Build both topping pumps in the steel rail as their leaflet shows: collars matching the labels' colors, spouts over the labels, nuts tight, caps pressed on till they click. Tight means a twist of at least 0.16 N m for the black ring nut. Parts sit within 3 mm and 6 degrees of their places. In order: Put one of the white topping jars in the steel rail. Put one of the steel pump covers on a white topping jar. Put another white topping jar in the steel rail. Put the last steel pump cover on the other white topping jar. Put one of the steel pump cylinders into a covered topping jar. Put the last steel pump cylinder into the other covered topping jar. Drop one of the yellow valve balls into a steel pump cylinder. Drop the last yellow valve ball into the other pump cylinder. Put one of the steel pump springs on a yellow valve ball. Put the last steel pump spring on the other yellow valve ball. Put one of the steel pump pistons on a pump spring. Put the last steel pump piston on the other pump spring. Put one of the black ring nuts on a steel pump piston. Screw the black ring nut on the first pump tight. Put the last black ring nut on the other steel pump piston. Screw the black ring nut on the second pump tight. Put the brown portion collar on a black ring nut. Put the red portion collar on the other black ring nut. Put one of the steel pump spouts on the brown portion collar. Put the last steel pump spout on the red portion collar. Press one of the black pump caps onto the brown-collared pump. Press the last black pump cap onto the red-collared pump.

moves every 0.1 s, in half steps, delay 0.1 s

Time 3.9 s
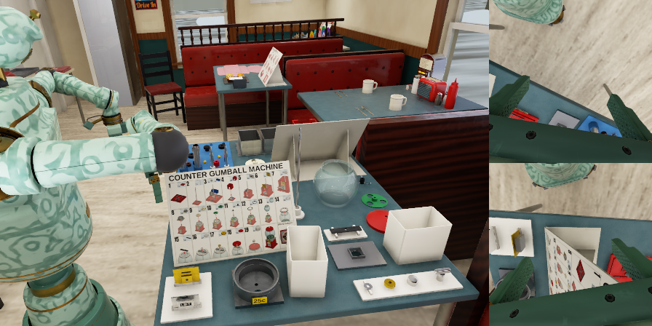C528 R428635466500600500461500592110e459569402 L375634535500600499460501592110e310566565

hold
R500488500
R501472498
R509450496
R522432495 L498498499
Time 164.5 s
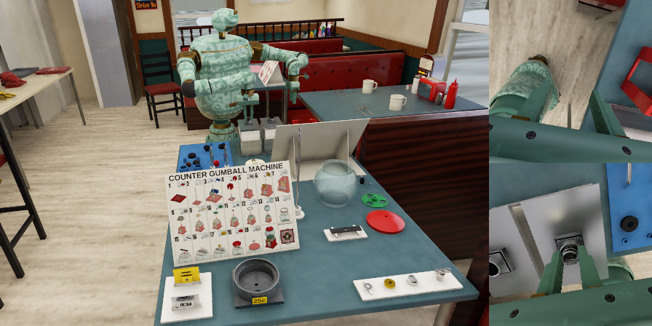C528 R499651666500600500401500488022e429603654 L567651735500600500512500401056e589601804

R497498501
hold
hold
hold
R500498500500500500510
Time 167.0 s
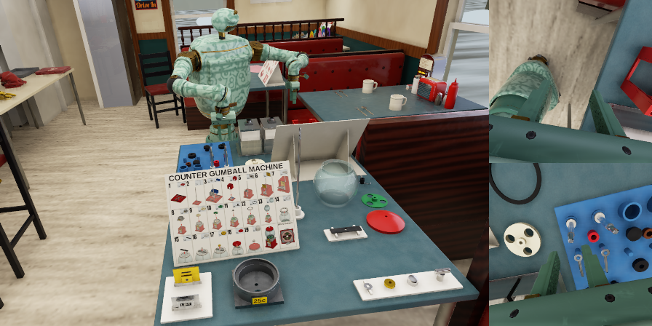C528 R470655607500600501401500488032e413597651 L567651735500600500512500401056e589601804

R499516497
hold
hold
R500518500
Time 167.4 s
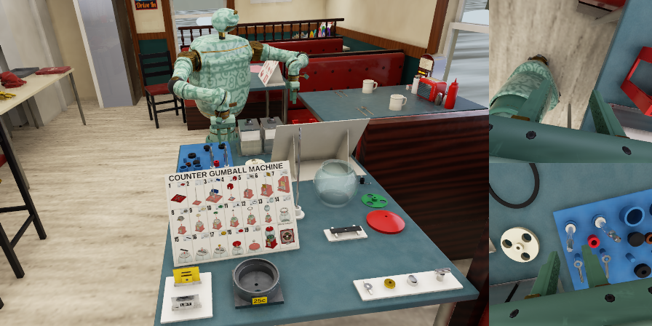C528 R470658606500600500401500488032e414599651 L567651735500600500512500401056e589601804

R499538497
R500554500
R502556501
R500558500
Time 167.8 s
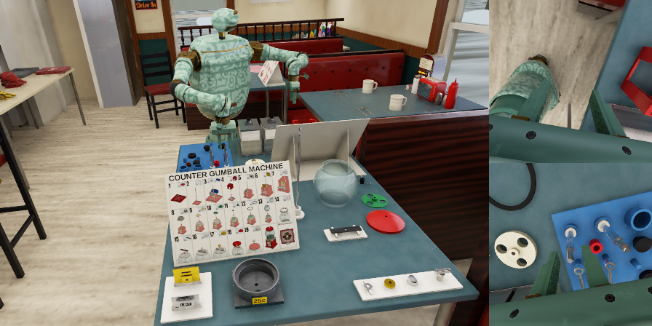C528 R470667606500600500401500488032e415602652 L567651735500600500512500401056e589601804

R500556500
R500546500
R500532500
R500514500
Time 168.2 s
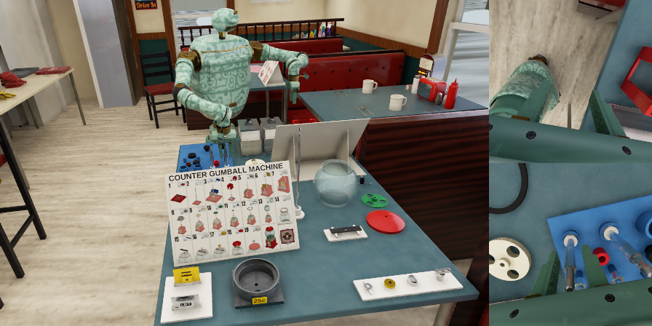C528 R470678606500600500401500488032e418608654 L567651735500600500512500401056e589601804

R499504502
hold
R499500502500500500468
hold
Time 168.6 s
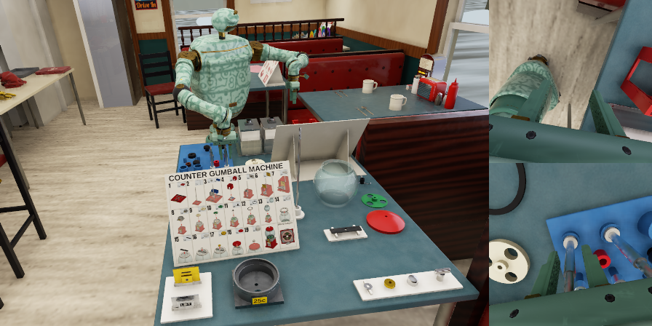C528 R470679606500600500401500488032e418609654 L567651735500600500512500401056e589601804

hold
R500498500
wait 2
R500476500
R499456502
